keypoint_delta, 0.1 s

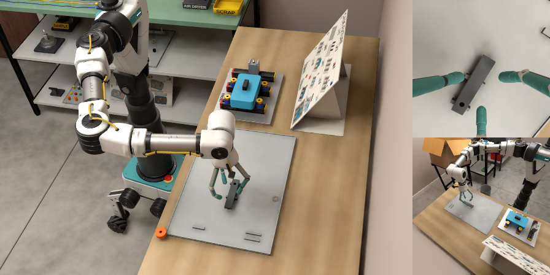R -53 1306 1004, 0 100 0, -96 0 27, 57, tips 0 -35 200, 30 18 200, -30 18 200. Base. Camera 1375, -7 72 69, 100 9 0

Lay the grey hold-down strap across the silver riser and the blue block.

R500509502495499501504499499t500504500i497498500m503498500 B500500500
